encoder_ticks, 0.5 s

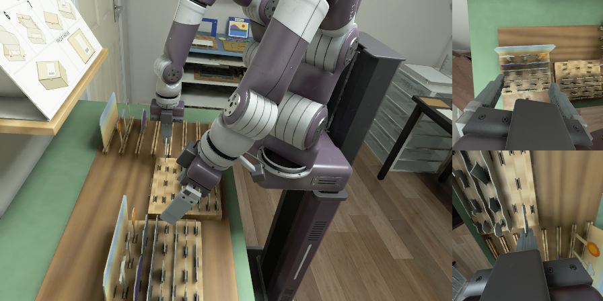R joints -24 15 36 109 -2 20 -64, 345 -65 133, 0 -1 -100, 100 0 0, 1. L joints 47 -13 28 134 54 29 -109, 301 318 262, 44 -11 -89, -24 -97 0, 94. Torso joints 769. Base. Camera 304 736 675, -15 -80 -58, -99 9 13
1776,2216,2459,3290,2025,2276,1320,1,2583,1895,2362,3570,2667,2381,810,94,769,0,0,2048

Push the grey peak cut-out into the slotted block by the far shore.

1685,2239,2488,3292,2042,2224,1394,0,2584,1894,2363,3570,2668,2382,808,94,769,0,0,2048
